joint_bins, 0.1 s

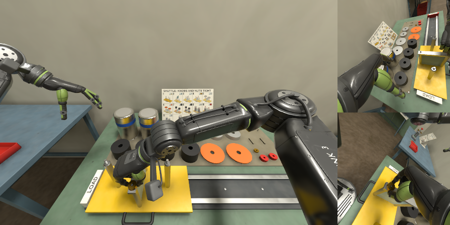R joints 104 15 -96 120 89 -44 19, 280 120 227, -1 3 -100, -1 100 3, 12, tips 15 28 124, 15 65 126, 6 45 69, -10 42 62, -21 41 56. L joints 85 59 -46 76 108 -101 -20, 475 336 373, -19 -15 -97, -64 77 0, 96, tips 15 12 123, 21 -106 124, 4 -106 125, -13 -107 122, -28 -104 102. Torso joints 396. Base. Head 0 34. Camera 112 3 617, 82 0 -57, 0 -100 0

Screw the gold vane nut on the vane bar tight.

128 128 128 128 128 128 128 48 128 127 128 128 130 128 128 128 128 128 128 128 128 128 128 128 128 128 128 128 128 128 255 128 128 128 128 128 128 128 128 128 128 128 128 128 128 128 128 128 128 128 128 128
